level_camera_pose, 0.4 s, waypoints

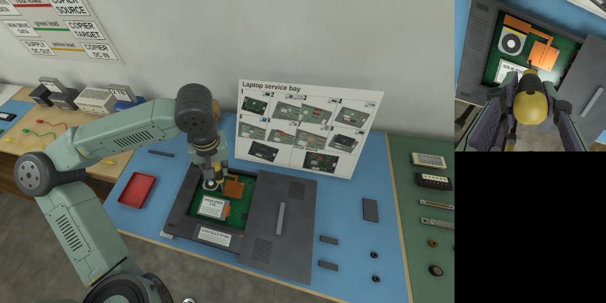R -90 505 269, 0 100 1, 100 0 8, 31. Base. Camera 1562, -10 83 55, 99 12 0
R477626317500600501600500508031 B500500500

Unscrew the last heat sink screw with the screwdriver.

R477627317500600501552499586000
